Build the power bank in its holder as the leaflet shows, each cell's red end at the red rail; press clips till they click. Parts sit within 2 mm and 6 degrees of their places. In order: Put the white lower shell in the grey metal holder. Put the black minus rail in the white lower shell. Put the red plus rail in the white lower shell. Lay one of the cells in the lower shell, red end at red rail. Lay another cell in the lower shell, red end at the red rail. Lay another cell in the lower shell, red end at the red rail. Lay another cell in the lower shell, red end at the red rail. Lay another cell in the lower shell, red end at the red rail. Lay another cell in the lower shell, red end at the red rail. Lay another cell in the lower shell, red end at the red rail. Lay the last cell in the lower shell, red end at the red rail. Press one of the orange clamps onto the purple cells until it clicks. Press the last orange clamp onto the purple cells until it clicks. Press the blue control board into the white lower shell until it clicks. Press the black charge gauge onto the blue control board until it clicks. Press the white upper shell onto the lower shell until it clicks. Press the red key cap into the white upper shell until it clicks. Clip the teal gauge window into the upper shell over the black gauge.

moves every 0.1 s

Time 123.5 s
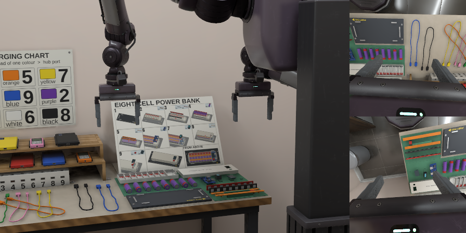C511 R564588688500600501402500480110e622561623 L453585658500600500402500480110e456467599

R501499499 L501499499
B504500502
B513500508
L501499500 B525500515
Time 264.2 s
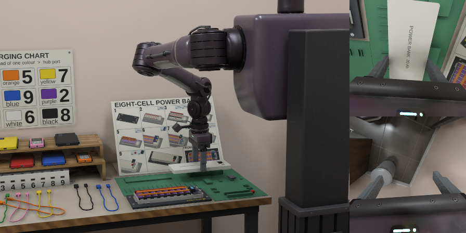C511 R623606754500600501433499574110e626586669 L518635709500600502473498596079e479532658

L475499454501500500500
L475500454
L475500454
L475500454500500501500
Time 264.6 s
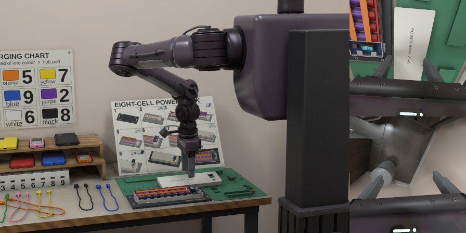C511 R623606754500600501433499574110e626586669 L507635689500600503473497596069e463531643

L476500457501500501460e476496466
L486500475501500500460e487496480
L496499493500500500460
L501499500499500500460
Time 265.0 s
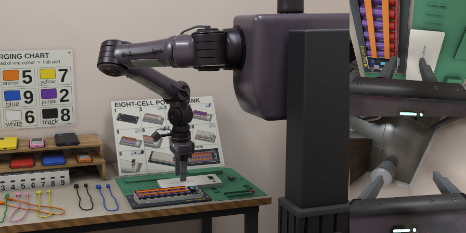C511 R623606753500600501433499574110e626586669 L502635680499600504473496596043e456529632

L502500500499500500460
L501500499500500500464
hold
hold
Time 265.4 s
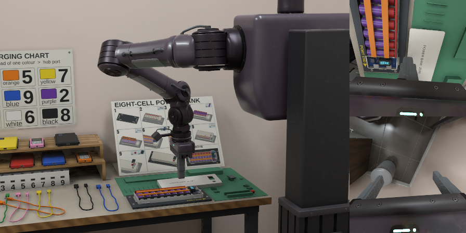C511 R623606754500600501433499574110e627586669 L502635680499600504473496596000e456529633

L505496505501500500540
L510493512502500500540
L515490520503500501540
L517488524504499501540
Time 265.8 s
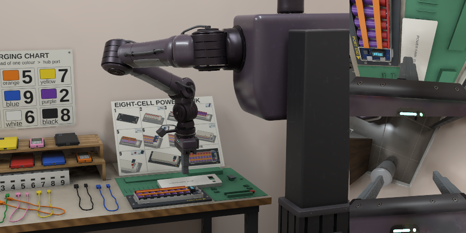C511 R623606754500600501433500574110e627586669 L507632687499600507472493596003e458529636

L514493518503499500540
L508499510502500500540
L504501504501500500540
L501500500501500500540
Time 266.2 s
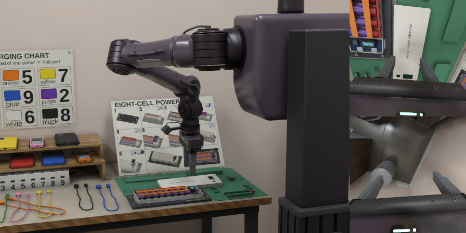C511 R623606754500600501433499574110e627586669 L510632692498600510472490595061e461529641

L500499498501500500535
L500499498500500500500
hold
L500500500500500500497
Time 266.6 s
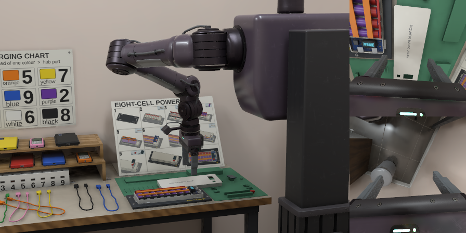C511 R623606754500600501433499574110e626586669 L510632691498599510472490595089e461529641

hold
L500503499
L500508499501500500500
L500514500502500501500
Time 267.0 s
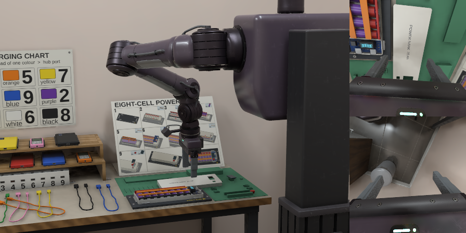C511 R623606754500600501433499574110e626586669 L510634692498599511472489595086e461530641

L500519502
L500519502
L500516501
L500511500e504504504
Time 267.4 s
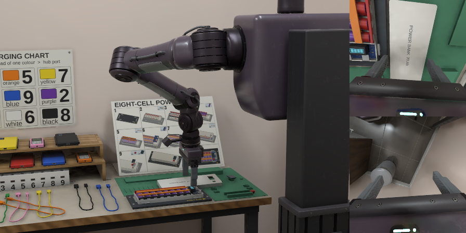C511 R623606754500600501433499574110e626586669 L510643693498599511472489595086e463535642

L500505500e503500504
L501501500
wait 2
L500499499500500500483
hold
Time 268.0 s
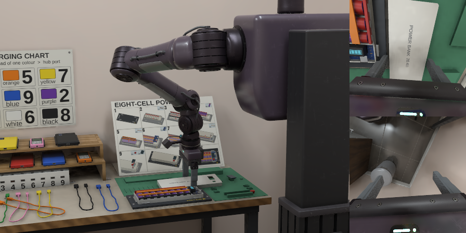C511 R623606754500600501433499574110e627586669 L510643693498599511472488595086e464535643

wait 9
L501499499
hold
hold
hold
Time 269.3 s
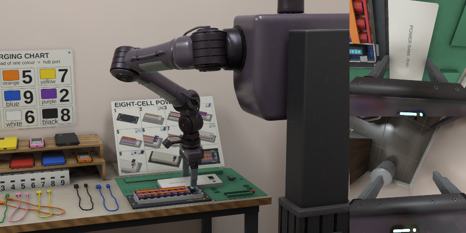C511 R623606754500600501433499574110e627586669 L510643693498599511472488595079e464535643

L500493499
L499486497
L495480489
L489479479499500500500
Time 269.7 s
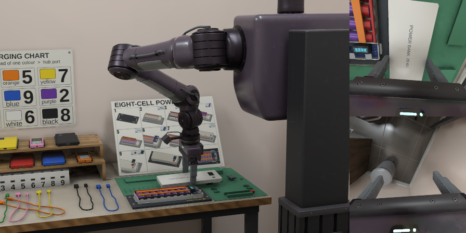C511 R623606754500600501433499574110e627586669 L509638691498599511472488595079e461532640

L482485469498500500500
L478494460497500500500
L476498457497501500500
L476499458498501500500e483493463
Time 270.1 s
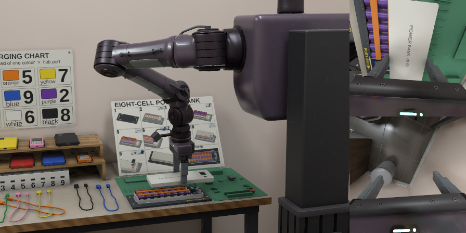C511 R623606754500600501433499574110e626586669 L500634675498600508473492596079e453529626

L479501462498500500500
L483502468498500500500
L489504478498500500500
L494505489
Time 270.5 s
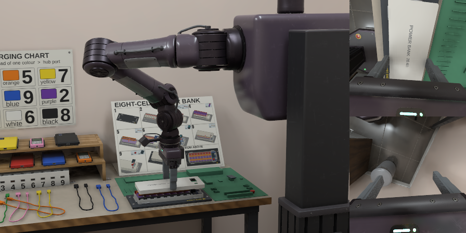C511 R623606753500600501433499574110e626586669 L493635661498600505473494596079e449528612

L498503496
hold
hold
hold
hold
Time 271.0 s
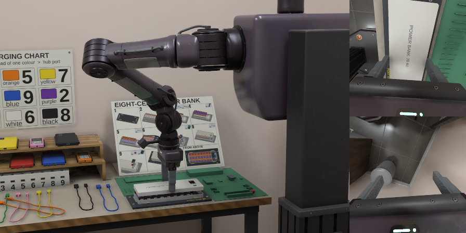C511 R623606754500600501433499574110e627586669 L492636660498600505473495596079e449528611

hold
L501501499
L501504499
L501504499
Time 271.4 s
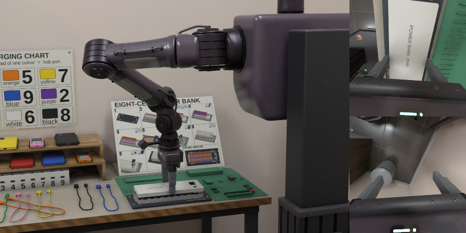C511 R623606754500600501433499574110e627586669 L492638660498600505473495596079e449528611

L500503499
L500501501
L500500502
L500501501498500499500
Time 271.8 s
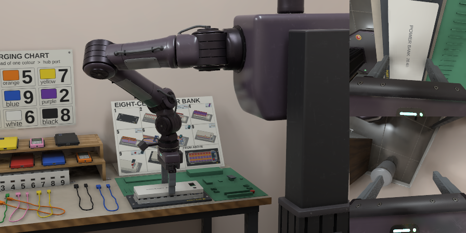C511 R623606754500600501433499574110e627586669 L492639660498600505473495596079e449529612

L501501500495500498500
L501501499
hold
L501501498
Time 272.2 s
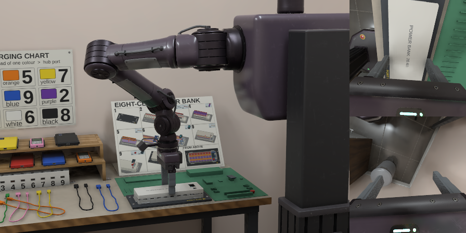C511 R623606754500600501433499574110e626586669 L492639660500600501473500596079e449529614

L501502498
hold
L501500499
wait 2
L501503499
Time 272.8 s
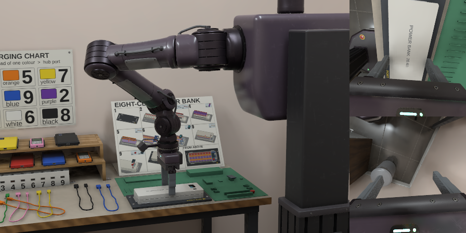C511 R623606754500600501433499574110e626586669 L492640660500600501472499596079e449529614

L501505499
L501508499
L501510499
L501510499
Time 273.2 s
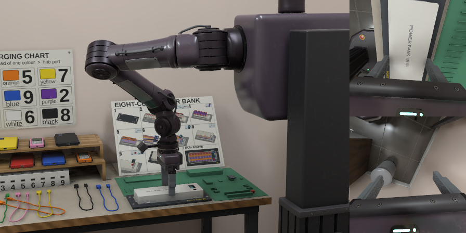C511 R623606753500600501433499574110e626586669 L492640660500600501473499596079e449530615

hold
hold
L501503499
L501498499
L501496499
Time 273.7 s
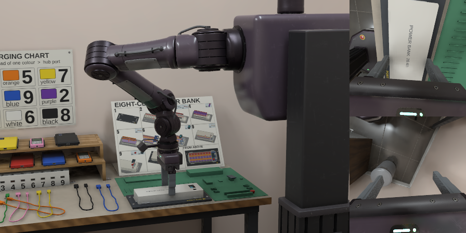C511 R623606754500600501433500574110e627586669 L492640660500600500473500596079e449530614

hold
L502496499
hold
hold
hold
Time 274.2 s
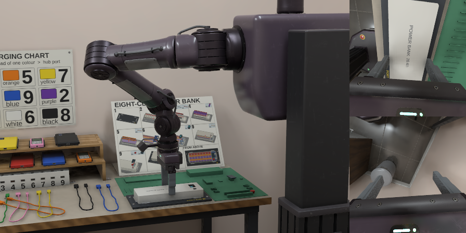C511 R623606754500600501433500574110e627586669 L492640660500600501473499596079e449530614

L501499499
L501501499500500500513
hold
hold
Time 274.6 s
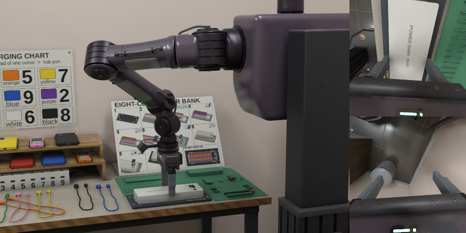C511 R623606754500600501433499574110e626586669 L492640660500600501473499596079e449530614

hold
hold
hold
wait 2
L503494500
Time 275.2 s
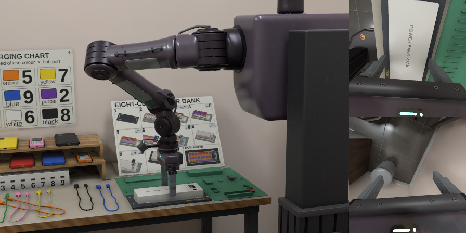C511 R623606754500600501433499574110e627586669 L492640660500600500473500596092e449530614

L507489500500500500460
L520490501500501500460
L534493503500502500460e511500531
L543496506500503500500
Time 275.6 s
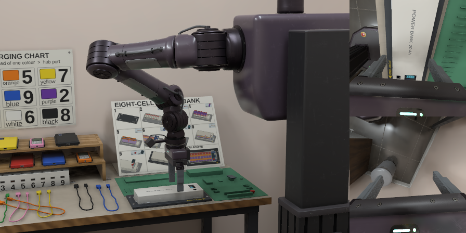C511 R623606753500600501433499574110e627586669 L500636661500600500474500597090e451529621

L547498507500503500460
L548500505499503500460
L549500505500503500462
L549499505500503500500
